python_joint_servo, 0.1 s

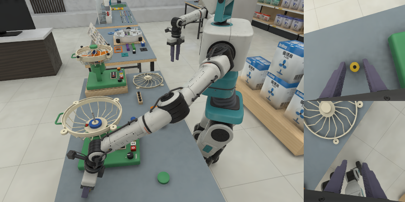R joints 116 68 -116 127 -83 83 -90, 352 -285 211, 0 0 -100, -55 -83 0, 38. L joints 64 68 -97 43 111 -41 -9, 483 701 16, 34 14 -93, 38 -93 0, 44. Torso joints 387. Base. Camera 72 980 756, 28 -76 -59, -94 -33 -2
right.servo_j([2.032, 1.192, -2.025, 2.222, -1.450, 1.453, -1.571])
right.gripper.move(0.038)
left.servo_j([1.124, 1.189, -1.700, 0.757, 1.936, -0.711, -0.150])
left.gripper.move(0.044)
torso.move(0.387)
base.move(0.000, 0.000, 0.000)

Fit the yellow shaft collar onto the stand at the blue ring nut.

right.servo_j([2.032, 1.190, -2.024, 2.221, -1.449, 1.454, -1.570])
left.servo_j([1.125, 1.179, -1.703, 0.745, 1.932, -0.719, -0.150])
left.gripper.move(0.004)
